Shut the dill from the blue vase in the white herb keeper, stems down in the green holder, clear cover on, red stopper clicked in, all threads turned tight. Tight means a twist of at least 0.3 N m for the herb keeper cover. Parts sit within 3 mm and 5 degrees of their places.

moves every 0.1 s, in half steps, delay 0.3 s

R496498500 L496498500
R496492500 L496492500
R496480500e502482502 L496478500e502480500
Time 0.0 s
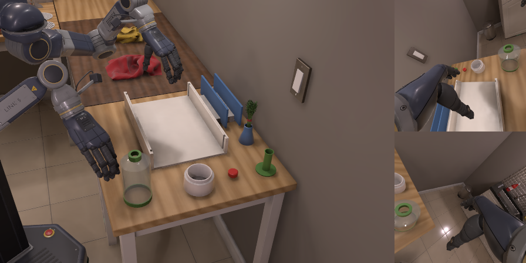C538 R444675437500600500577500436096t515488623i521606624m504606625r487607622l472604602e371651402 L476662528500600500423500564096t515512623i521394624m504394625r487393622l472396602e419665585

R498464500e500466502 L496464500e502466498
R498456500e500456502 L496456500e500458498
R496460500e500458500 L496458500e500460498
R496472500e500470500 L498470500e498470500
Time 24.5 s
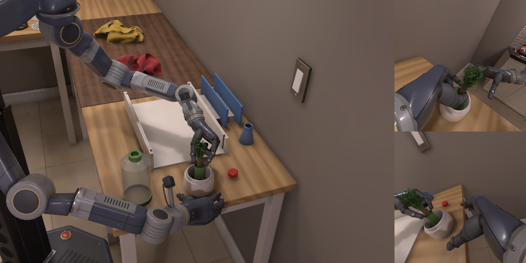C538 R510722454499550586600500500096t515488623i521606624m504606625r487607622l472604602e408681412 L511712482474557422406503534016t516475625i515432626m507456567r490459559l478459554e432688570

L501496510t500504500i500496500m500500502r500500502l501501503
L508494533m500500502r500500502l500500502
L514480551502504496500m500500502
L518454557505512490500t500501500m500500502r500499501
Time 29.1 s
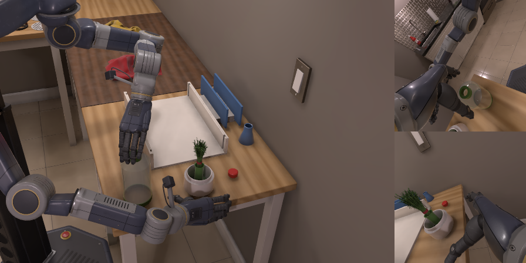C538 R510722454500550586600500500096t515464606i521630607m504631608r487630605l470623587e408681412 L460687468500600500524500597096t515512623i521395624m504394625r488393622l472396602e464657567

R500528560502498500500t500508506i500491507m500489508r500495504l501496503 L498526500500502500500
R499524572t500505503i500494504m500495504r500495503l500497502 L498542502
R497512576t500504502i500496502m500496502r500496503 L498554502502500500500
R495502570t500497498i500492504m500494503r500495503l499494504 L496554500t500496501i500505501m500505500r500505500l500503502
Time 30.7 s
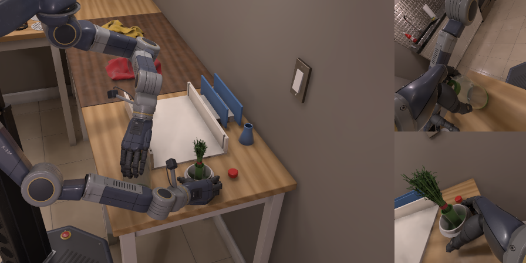C538 R510729478499550587600500502096t515487623i521607623m504601625r488600622l473596607e411683424 L460703468500600501525500597080t516499625i521405626m504402625r487405621l472407608e460664568

Rt500503501i500498501r500501500l499507497
Rt500522503i500488503m500492500r500498500l499513495 L498488500500496500500
Rt501543501i499478505m500486501r500495501 L498470500500490500500
Rt502556496i499474504m500482500r500492501 L500448504500480500500
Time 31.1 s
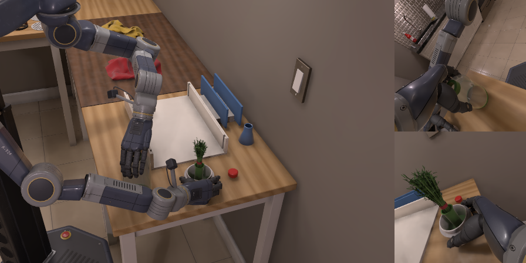C538 R510729478499550587600500502096t515493624i521608623m504601625r488599622l473586610e411683424 L460703468500600501525499597080t516498625i521405626m504402625r487406622l472408608e460664568

Ri500477503m500482500 L505428510500468500500
Rt503555493i500476504m500480499l499500500 L511418517500462498500
L513414521500462498500t500448489r502507500e513456517
Rm500479499r501492501 L512414523500462500500e515448517
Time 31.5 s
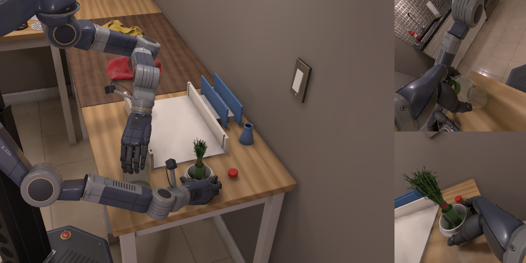C538 R510729478498549587600500502090t515496625i521601625m504601625r487598622l473597606e411683424 L461693469499600501510499599080t516498625i521405626m504402625r487405622l472408608e461660569

Rt502554493i500474504l500502499 L514416523500462500500e513450513
L518416523500462500500e514448507
L525418522500460500500e514442505
L537426519500462500500e512444501
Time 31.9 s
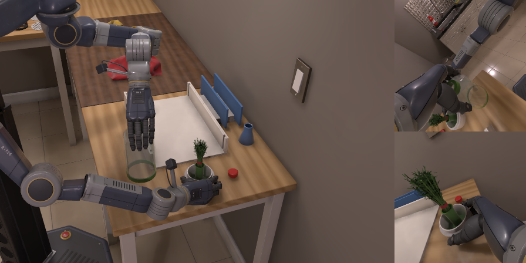C538 R510729478499549587600500502090t516496625i521603625m504601625r488598622l472595607e411683424 L464677474500600500485500599080t515498625i521405626m504402625r488405622l472408608e464650573

L551434516500462500500e510450497
L563446511500462500500e511456493
L574460507500462500500e509460493
L580474504500462500500
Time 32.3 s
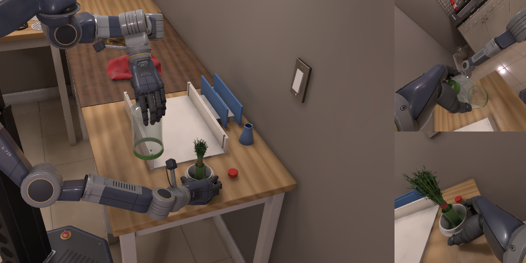C538 R510729478499549587600500502090t515496625i521603625m504601625r488598622l473595607e411683424 L473658479500600500453500589080t515498625i521405626m504402625r488405622l472408608e466638574

L584488500502462498500
L584496496502462498500
L584496496500462498500
L572498497500466498500e514484477
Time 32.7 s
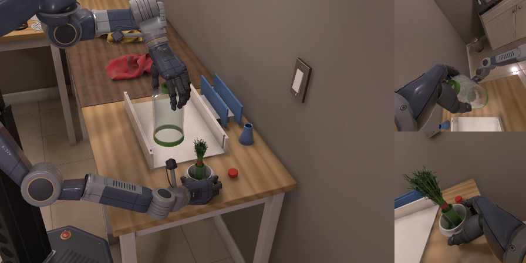C538 R510729478499549587600500502090t515496625i521603625m504601625r488598622l473595607e411683424 L489652480499600500433500574080t515498625i521405626m504402625r488405622l472408608e468631571

L548498497500476498500e507484484
L526498498500486498500
L512498499
L504498498500498498500
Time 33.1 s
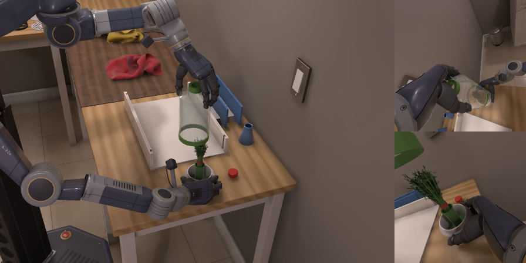C538 R510729478499549587600500502090t515496625i521603625m504601625r488598622l473595607e411683424 L506652479499600500416499554080t515498625i521405626m504402625r488405622l472408608e471628566

Lt503448489r501509501
Ri499475504r500492501
hold
hold
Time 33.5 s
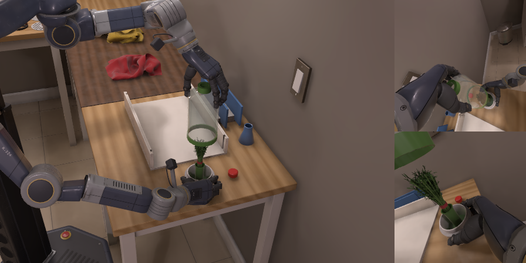C538 R510729478499549587600500502090t515496625i521603625m504601625r488598622l473596607e410684424 L509652479500600500413500550080t515498625i521405626m504402625r488405622l472408608e471628565

R496498500
L496500500500498500500
L496510498500492500500
L498524498500484500500
L498540498500474500500
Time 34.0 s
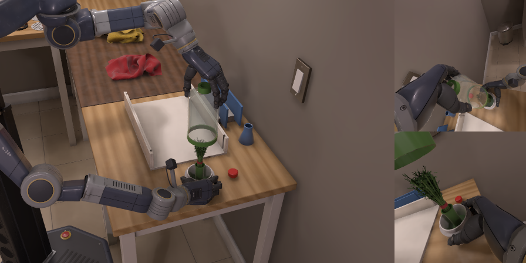C538 R510729478499549587600500502090t515496625i520603625m504601625r487598622l473596607e410684424 L509652479500600500413500550080t515498625i521405626m504402625r488405622l472408608e471628565

L498550498500466500500
L498556498500464498500
L498558498500462500500e508516478
Re504494498 L498558498500462500500e510514471
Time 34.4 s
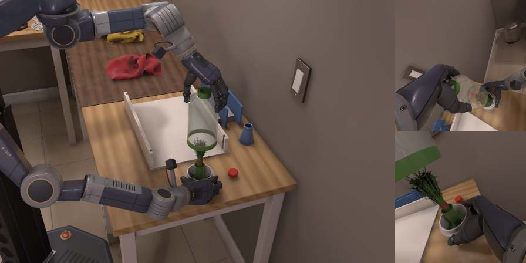C538 R510729478499549587600500502090t515496625i520603625m504601625r487598622l473596607e410684424 L509659479500600500407500536080t515498625i521405626m504402625r488405622l472408608e472630563

Rt501554494i500476504 L500558498502462500500e510520467
L500558498502462500500e508528467
L498554498500466498500e506526466
L498542498500474498500e506516472
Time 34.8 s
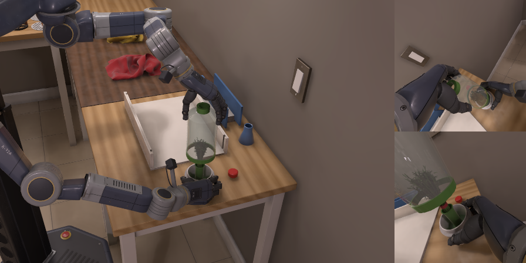C538 R510729478499549587600500502090t515496625i520603625m504601625r487598622l473596607e411684423 L510673479500600500400500508080t515498625i521405626m504402625r488405622l472408608e474635558

L498526500500482500500
L498510500500490500500
L496504500
L496502498500498500500
